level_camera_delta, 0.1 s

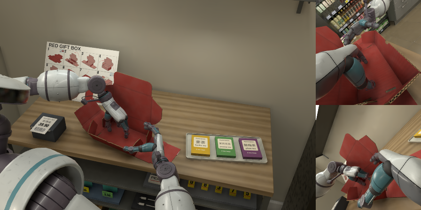R -76 968 1094, -86 7 50, 50 -7 86, 119, tips 21 -24 146, 30 140 147, 6 140 148. L -174 1035 1201, 0 100 1, -87 0 49, 48, tips 21 -12 153, 21 -106 154, 9 -54 91. Base. Camera 1057, 1 59 81, 100 -2 0

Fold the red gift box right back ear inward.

R496509499497499503500t500495497i500505497m491510493 L499512501500501501503t500503500i501500501m500500499 B500500500
